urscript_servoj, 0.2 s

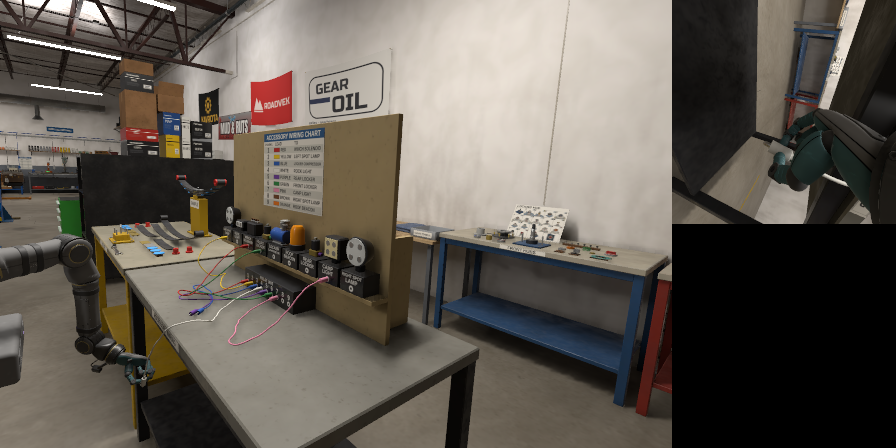R joints -25 78 4 99 -114 63 112, 456 37 692, 12 -76 -64, 99 13 2, 4, tips 14 27 90, 17 49 92, 6 38 53. Torso joints 582. Base. Camera 242 -1141 1383, 64 76 -15, 77 -64 4
servoj([-0.4407, 1.3554, 0.0784, 1.7346, -1.9895, 1.0998, 1.9609])
rq_move(243)
set_thumb([0.014, 0.027, 0.090])
set_index([0.017, 0.049, 0.092])
set_middle([0.006, 0.038, 0.053])
set_torso([0.582])
set_base([0.000, 0.000, 0.0000])

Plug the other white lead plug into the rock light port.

servoj([-0.3637, 1.0625, 0.1813, 1.9317, -1.8370, 1.0352, 1.9719])
rq_move(255)
set_thumb([0.017, 0.042, 0.082])
set_index([0.019, 0.033, 0.082])
set_middle([0.006, 0.037, 0.053])
